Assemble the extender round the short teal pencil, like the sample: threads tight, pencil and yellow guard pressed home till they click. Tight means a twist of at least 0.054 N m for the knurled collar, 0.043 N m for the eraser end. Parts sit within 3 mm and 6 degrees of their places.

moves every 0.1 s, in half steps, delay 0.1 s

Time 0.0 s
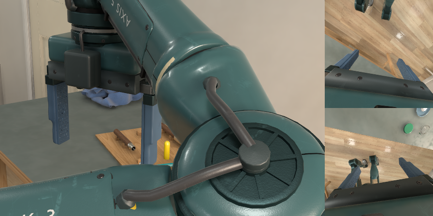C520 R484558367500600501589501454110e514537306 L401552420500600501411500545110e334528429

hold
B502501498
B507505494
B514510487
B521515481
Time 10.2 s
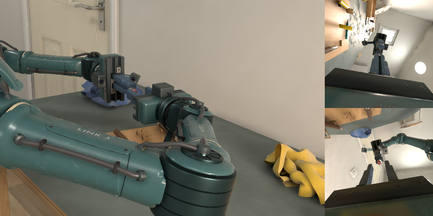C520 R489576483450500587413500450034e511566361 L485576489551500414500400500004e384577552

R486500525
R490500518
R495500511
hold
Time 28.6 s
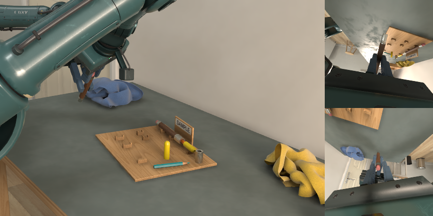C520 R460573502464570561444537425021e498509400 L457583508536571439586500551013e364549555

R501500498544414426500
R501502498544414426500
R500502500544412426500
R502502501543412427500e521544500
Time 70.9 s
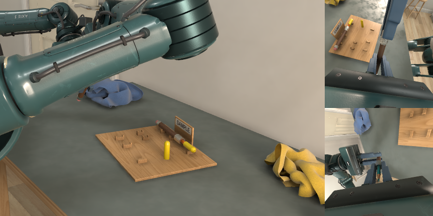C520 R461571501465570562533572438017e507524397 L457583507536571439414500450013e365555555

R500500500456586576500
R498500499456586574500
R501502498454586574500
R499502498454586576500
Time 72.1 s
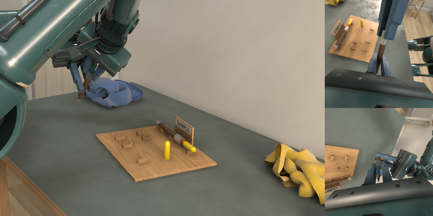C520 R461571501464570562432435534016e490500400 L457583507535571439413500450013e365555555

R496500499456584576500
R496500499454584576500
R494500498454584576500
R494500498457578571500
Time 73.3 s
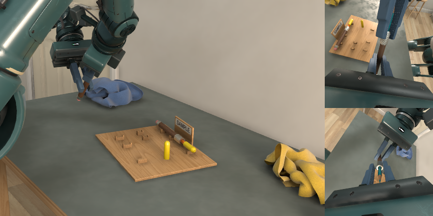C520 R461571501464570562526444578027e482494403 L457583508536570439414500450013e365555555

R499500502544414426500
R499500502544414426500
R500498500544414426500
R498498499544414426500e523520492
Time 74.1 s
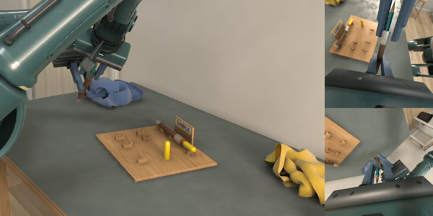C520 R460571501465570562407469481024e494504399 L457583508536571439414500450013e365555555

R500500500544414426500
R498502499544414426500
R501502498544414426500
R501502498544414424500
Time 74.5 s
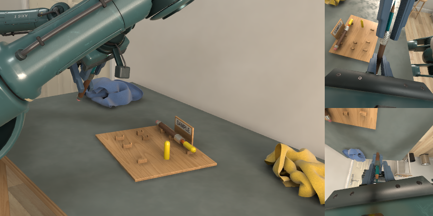C520 R460571501464570562437531429024e501513398 L457583508536571439414500450013e365555555

R501502498544414424500e520538498
R500502500542414425500
R502502501542414425500
R504500501544414426500
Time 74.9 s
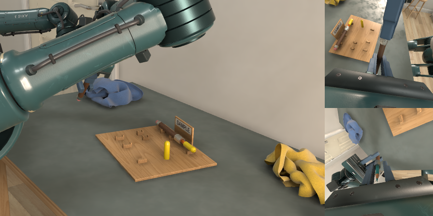C520 R460571500464570562514569429024e506522397 L457583508536571439414500450013e365555555

R502500501544414426500e513536500
R502500501539426435487
R500500500509484486500
R498502499477546541500
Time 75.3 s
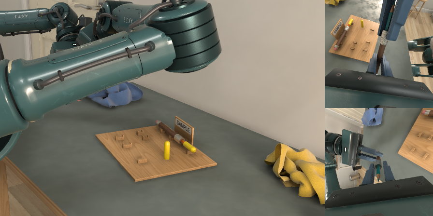C520 R461571501465570562579558480023e509530397 L457583508536571439414500450013e365555555

R498500499460580569500e485458500
R498500499456586576500
R498500499456586576494
R498502499456586576500
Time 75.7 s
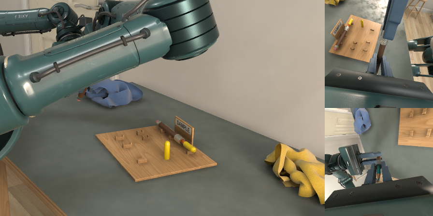C520 R460571501464570562533572438016e507524397 L457583507535571439414500450013e365555555

R498500499454586576500e476452503
R498500499454586576500
R498500499454586574500
R498502499456586574500
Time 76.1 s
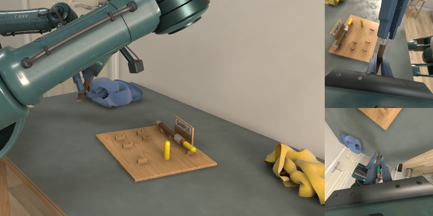C520 R460571501464570562452543424016e502515397 L457584507535571439413500450013e365555555

R498500499456586576500
R498500499456586576500
R498500499456584576500
R496500499456584576500e465464510
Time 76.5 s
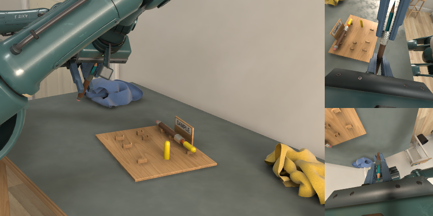C520 R461571501465570562407483466016e497507398 L456583507535571439413500450013e365555555

R496500499456586576500
R496500501454586576500
R496500499454584576500
R496502499456584576500
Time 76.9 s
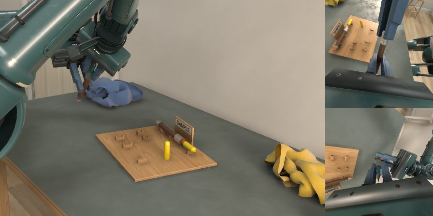C520 R461571501465570562432435534016e490500400 L456583507535570438413500450013e365555555

R496502499456584574500
R496500499456584576500
R496500499456584576500
R496500499457580571500
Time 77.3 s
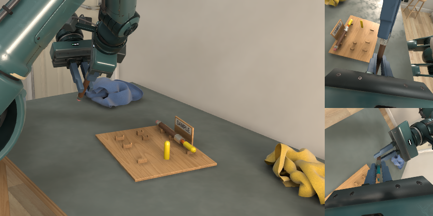C520 R461571501464570562507435576016e484496402 L456583507535570438413500450013e365555555

R496500499471550546500
R496500499488518517500
hold
R496500499
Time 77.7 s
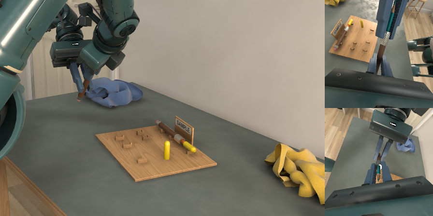C520 R461572501465570562555462574016e479493404 L457583507536570438413500450013e365555555

R496500501504492495515
R496500501518464470508
R498500501535432442500
R500498500543416427500
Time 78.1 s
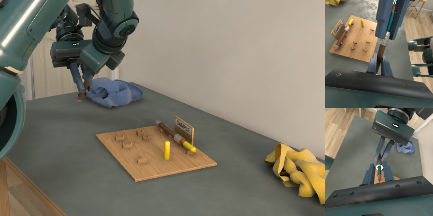C520 R461572501464570562544454577027e480493404 L457583508536570439414500450013e365555555

R502498501544414424500
R499498502544414424500
R499498502544414426500
R500498500544414426500
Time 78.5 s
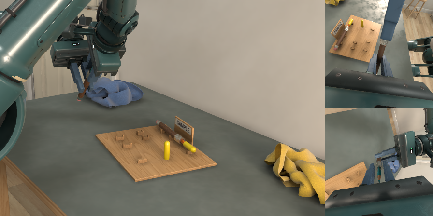C520 R461571501464570562464429560024e487498401 L457583508536571439414500450013e365555555

R500500500544416426500
R498500499544416426500
R498502499544414426500
R498500499544414426500e527530494
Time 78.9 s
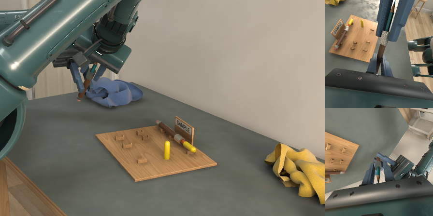C520 R460571502464570562410456499024e494504399 L457583508536571439414500450013e365555555

R500500500544414426500
R499500498544414424500
R501502498544414424500
R501502498544414426500
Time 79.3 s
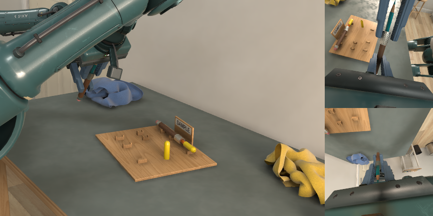C520 R460571501464570562423516438024e500511398 L457583508536571439414500450013e365555555

R501502498542416425500e524540497
R501502498542416425500
R500502500542414425500
R502502501544414426500e517542499
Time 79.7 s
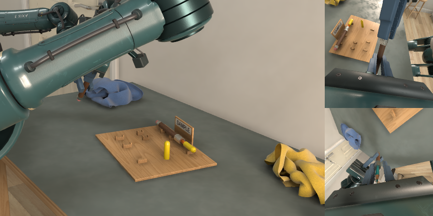C520 R460571501465570562493564423024e505520397 L457583508536571439414500450013e365555555

R502500501544414426500
R500500500544414424500
R502502501537424434488
R500502500509482486500e502504501
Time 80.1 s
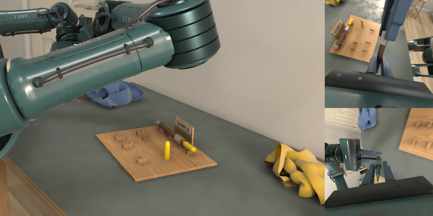C520 R460571501465570562568565466024e508529397 L457583508536571439414500450013e365555555

R498500499477546541500
R498500499460580569500
R498500499456586576500
R500500500456588576494e481456500
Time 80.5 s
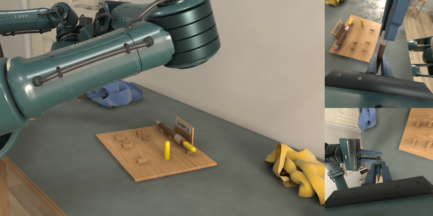C520 R460572501464570562552570451016e508527397 L457583507536571439414500450013e365555555

R500500500456588576500
R500498500456586576500
R500500500456586576500e475454505
R500500500454586576500
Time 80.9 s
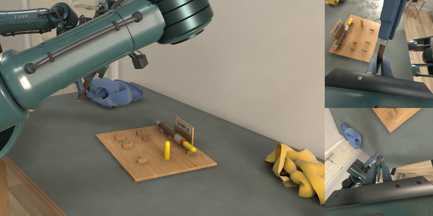C520 R460571501464570562471555422016e504519397 L457584507535571439414500450013e365555555

R498500499454586574500
R498500499454584574500
R498500499456584576500
R498502499456586576500
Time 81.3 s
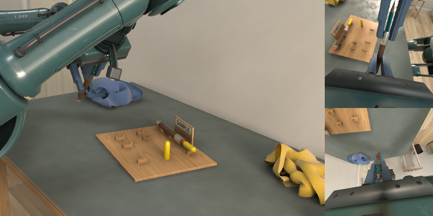C520 R460571502465570562413499451016e499510398 L456583507535571439413500450013e365555555

R498502499456586576500
R498500499454584576500e465464510
R498500499454584576500
R496500499456584574500
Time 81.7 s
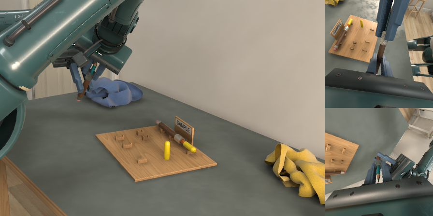C520 R461571502464570562419443517016e493503400 L456583507535571439413500450013e365555555

R496500499456586574500
R497502497456586576500
R496502499456584576500
R496502499456584576500
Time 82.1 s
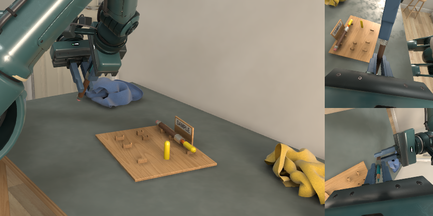C520 R461571502465570563486430570016e486497402 L456583507536570438413500450013e365555555

R494500498456584576500
R494500498456586576500
R496500499456586576500
R497502497456584576500
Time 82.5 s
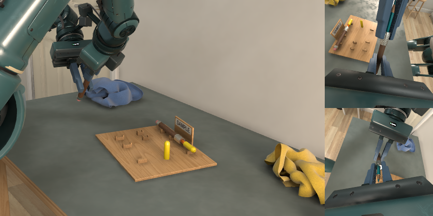C520 R461572501465570563563468571017e479492404 L457583507535570438413500450013e365555555

R497502497457578571500e467486513
R496500499473550546500
R498500499488520519500
R498500499
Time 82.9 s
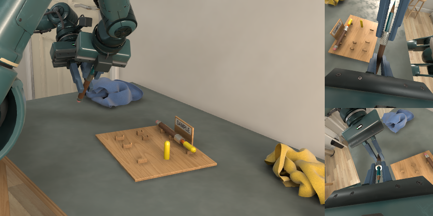C520 R461572501465570562593521529016e473489407 L456583507535571438413500450013e365555555

R498500499500498500500
hold
hold
R498500499518462470514
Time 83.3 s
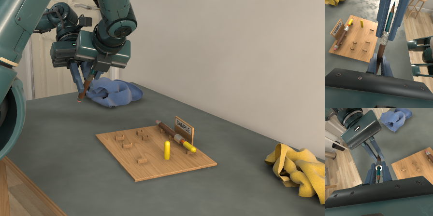C520 R461572501465570562594523527016e472489407 L457583507535571439413500450012e365555555

R498500499535428440508
R502500501544412424500
R504500501546412424500 L500500500
R501500502546414424500
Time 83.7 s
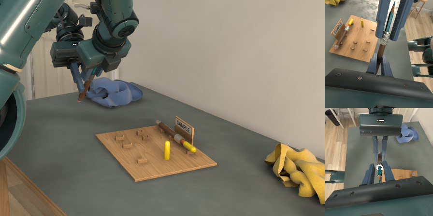C520 R461572501464570562569475568024e478492405 L457583508536571439414500450012e365555555

R501500502544416426500
R501498502544414426500
R502498501544414426500
R502500501544416426500
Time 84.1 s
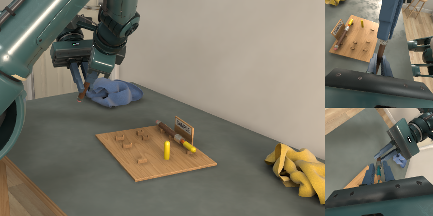C520 R461572502464570562494432573024e486497402 L457583508536571439414500450012e365555555

R500500500539426435488
R500500500509484486500
R500500500477548541500
R498500499460580569500
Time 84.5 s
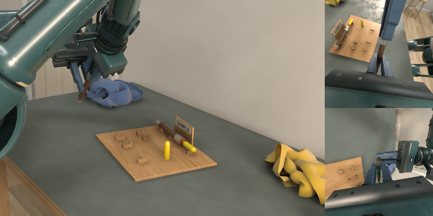C520 R461572502464570562457429555017e491501401 L457583508535571439414500450013e365555555

R498500499456586576500
R500500500456586576493
R500500500456586576504
R498500499456586576500
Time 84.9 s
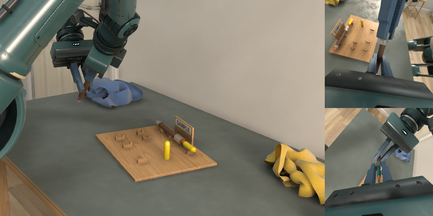C520 R461572501464570562537449578017e484496402 L457583508535571439413500450013e365555555

R498502499456586574500
R498500499454586574500
R498500499457580571500
R498500499473550546500
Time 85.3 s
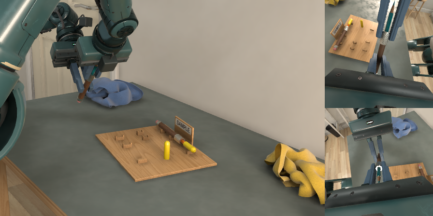C520 R461572501465570562590507543017e476491405 L457583507535571439413500450013e365555555

R499502498490518518500
hold
hold
R498500499500498500514
R498500499500498500512
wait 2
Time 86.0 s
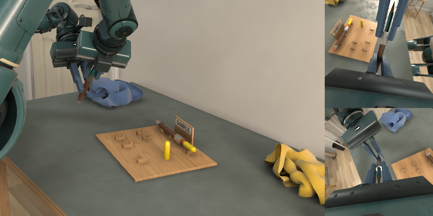C520 R461572501465570562593522527016e473490407 L456583507535571439413500450012e365555555

hold
hold
R501498498500500500500
R504492493
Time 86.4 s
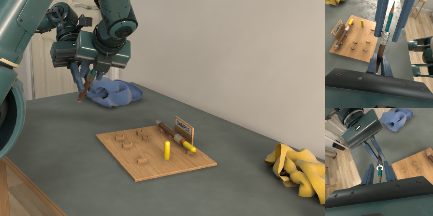C520 R461572501464570562593523528028e473490407 L457583508536571439414500450012e365555555

R509482484
R518466470e505486458
R526454456499496496500e509486438
R538446445498486485500e509486430
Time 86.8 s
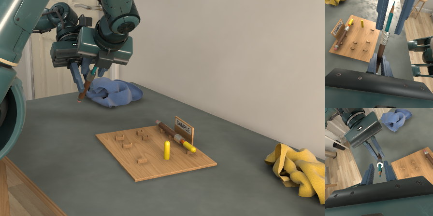C520 R463568498465570562593523528028e473488402 L457583508536570439414500450012e365555555

R550452440498472472500e512492433
R566472443496454457500e528508448
R580498449496438444500e548528467
R589530462494426438500e572550491
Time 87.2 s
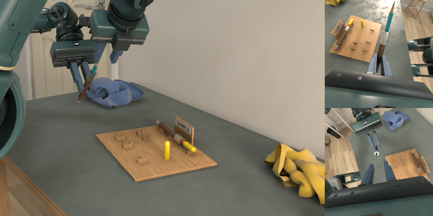C520 R473559486467577555589506546028e477487388 L457583508536571439414500450012e365555555

R591556476490418436500e577562515
R588578487487414441500
R580588493484412449500
R566594497482408455500e535556563
